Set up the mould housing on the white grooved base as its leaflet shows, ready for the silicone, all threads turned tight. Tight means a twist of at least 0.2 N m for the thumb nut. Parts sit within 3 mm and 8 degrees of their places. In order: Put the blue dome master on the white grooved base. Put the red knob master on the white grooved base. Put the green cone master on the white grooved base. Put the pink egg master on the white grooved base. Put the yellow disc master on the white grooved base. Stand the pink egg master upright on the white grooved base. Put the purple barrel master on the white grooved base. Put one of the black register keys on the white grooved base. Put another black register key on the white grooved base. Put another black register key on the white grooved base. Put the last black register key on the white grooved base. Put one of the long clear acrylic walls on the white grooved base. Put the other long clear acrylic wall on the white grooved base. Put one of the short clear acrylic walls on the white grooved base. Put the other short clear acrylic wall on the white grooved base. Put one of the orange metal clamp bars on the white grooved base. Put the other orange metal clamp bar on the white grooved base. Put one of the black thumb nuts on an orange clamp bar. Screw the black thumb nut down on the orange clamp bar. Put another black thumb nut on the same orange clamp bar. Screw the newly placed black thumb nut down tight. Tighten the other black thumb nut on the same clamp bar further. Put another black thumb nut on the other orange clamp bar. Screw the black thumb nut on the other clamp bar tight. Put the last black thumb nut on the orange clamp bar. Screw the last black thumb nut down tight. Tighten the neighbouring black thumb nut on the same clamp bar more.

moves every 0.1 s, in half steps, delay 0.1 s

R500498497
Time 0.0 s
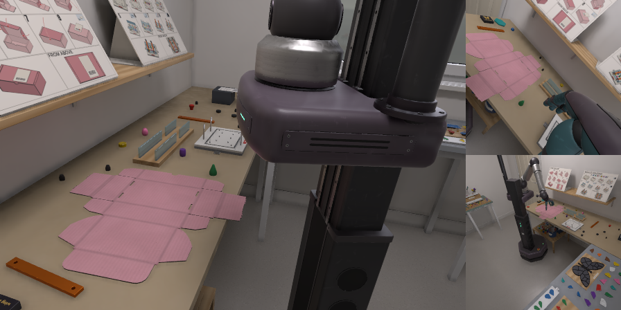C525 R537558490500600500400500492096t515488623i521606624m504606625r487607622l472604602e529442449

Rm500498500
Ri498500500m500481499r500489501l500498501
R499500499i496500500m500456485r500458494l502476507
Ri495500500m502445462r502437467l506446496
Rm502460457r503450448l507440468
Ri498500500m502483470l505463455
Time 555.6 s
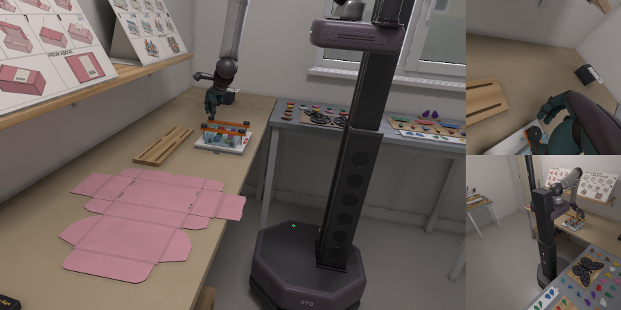C525 R482604572500600500459500591034t515522624i524572625m507571625r490540566l479539560e506466558

R504500500500386500500
R503500499499392502500
R504500497499422502500
R503498499
hold
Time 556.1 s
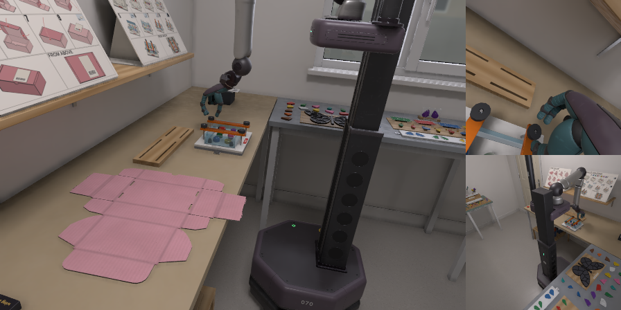C525 R483604571500600500406500534034t515522624i524572625m507571625r490540566l479539560e508465571

hold
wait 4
R500500500
hold
hold
hold
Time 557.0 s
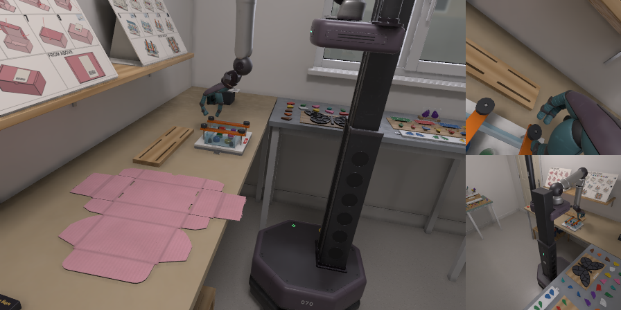C525 R482604571500600500405500531034t515522624i524572625m507571625r490540566l479539560e509465571

R502500501
R502502501
R502508501
R502512501
R502516501
R504516502
R504512502
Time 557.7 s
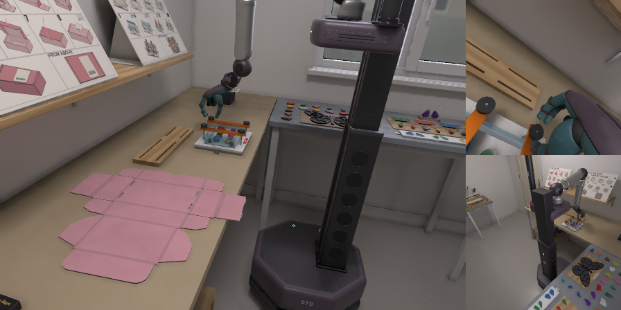C525 R482606571500600500405500531034t515522624i524572625m507571625r490540566l479539560e508467571

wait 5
R503498499
hold
hold
hold
R503500499t500504500i500495500m500495500
R501500498
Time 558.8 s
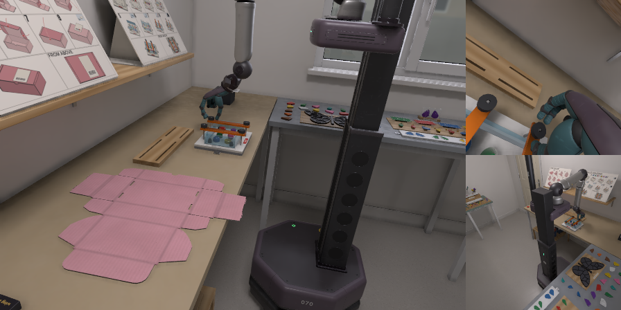C525 R482608571500600500405500531034t515522624i524572625m507571625r490540566l479539560e508469571

R501500498500502500500i500494500m500495500
Rt500503501i500494500m500495500
R501500498500504500500t500503501i500494500m500495500
Rt500504500i500494500m500497500
R503500499498506499500t501508498i499496499m500496498
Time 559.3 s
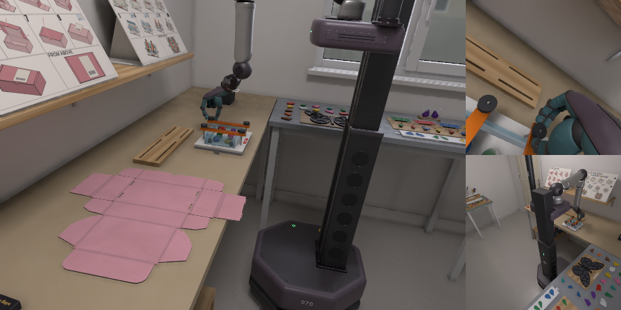C525 R482608571500600500405500532022t515526625i524563626m507564626r490540566l479539560e508469571

R503500499498508499500t502522493i498491496m499490495r500500498l500500498
R503500499500516500500t504533486i497485493m499484492r500500497l501500497
R503498499500522500500t504535485i497482493m499483492r500500497
R502498501500530500500t504535485i497482493m499482492r500500497l501501497
R502498501500534500500t505534485r500500497
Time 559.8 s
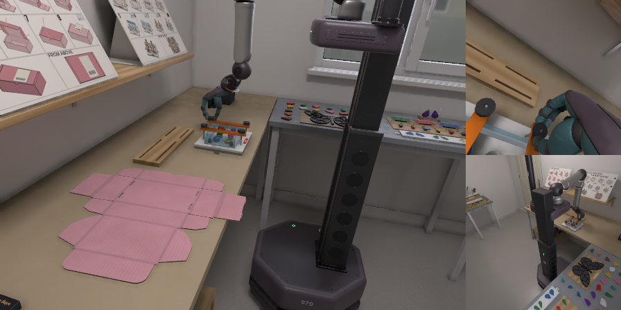C525 R482608571500600500408500540018t514530624i524562625m506563625r490540563l479539557e507469569

R502498501500536500500r500500497l500500498
R502498501500536500500r500500497l500500498
R504498502500536500500e496500473
R504498502500536500500t510534485r500501497l500501498
R503498504500532500500
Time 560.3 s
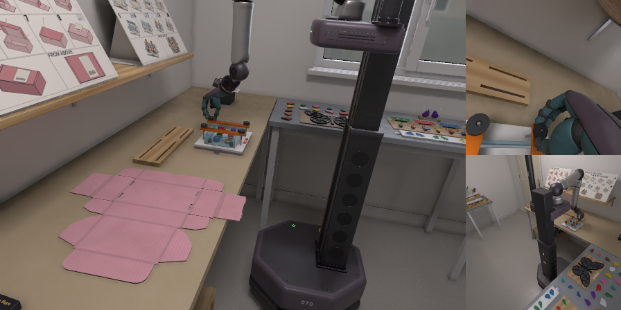C525 R482608570500600499422500563016t509531624i525560625m506564625r490540559l479540554e506469562

R503498504500528500500
Rt514534485m499480491r499501499l500501499
R505498503500510500500
hold
Rt516534485r500502499l500501499
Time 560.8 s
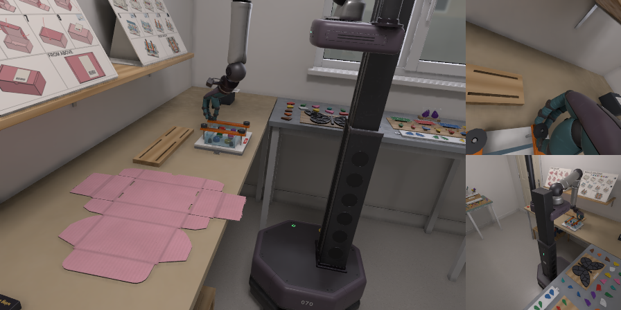C525 R482608570500600499432500573015t508531623i525560625m504563625r490541557l478541552e506469559

hold
Rt516534485i495483493m502482491
R503498504500508500500
R503498504500518500500
R503498504500530500500t517534484i496482492
R504498502500536500500
